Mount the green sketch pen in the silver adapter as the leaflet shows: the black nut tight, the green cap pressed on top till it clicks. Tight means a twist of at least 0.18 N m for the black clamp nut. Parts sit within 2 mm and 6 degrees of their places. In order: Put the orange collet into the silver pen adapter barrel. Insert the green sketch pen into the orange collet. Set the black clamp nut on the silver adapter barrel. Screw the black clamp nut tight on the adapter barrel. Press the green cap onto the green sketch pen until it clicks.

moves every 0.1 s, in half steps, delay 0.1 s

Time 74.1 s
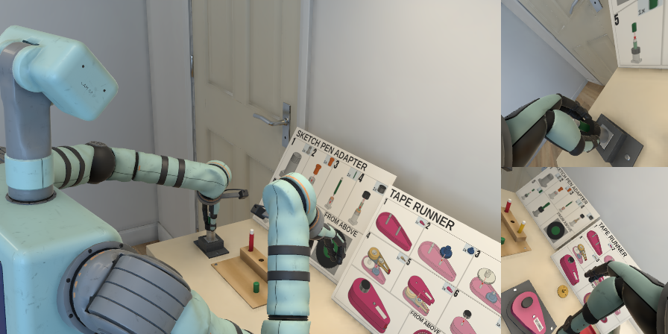C523 R533660507500600500575500566080t513490603i518589604m503590605e510671442 L475698622500600501519501402023t513479604i520443605m505443605e413634572

L497500497498598499500t501483495i499508498m500507498
L497500497498598499500t501482495i499509498m500508497
L497500497500598498500t500483495
L497502497498592500500t500484495
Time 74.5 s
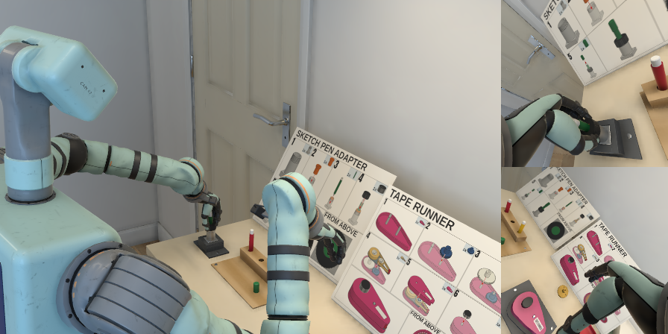C523 R533660507500600500575500566080t513490603i518589604m503590605e510671442 L474698622499600500449500414022t514478604i520443605m505443605e397631577

L497502497498588500500
L497500497500586498500t500486496
L498500499500584498500
L498500499500578500500
